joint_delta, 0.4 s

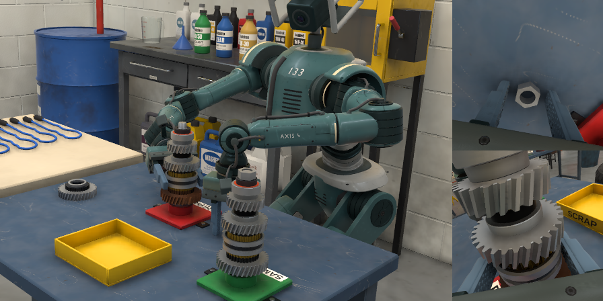R joints 72 -4 -78 59 -58 28 -57, 527 262 886, 10 96 -26, 100 -10 0, 72. L joints 100 66 -105 92 94 -83 -113, 473 393 813, 0 -1 -100, 67 -74 1, 48. Torso joints 258. Base. Camera 1039 1483 1362, -43 -85 -29, -90 44 4

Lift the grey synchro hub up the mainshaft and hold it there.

R503504497508499497507490 L501501501502500500501500 B500500500
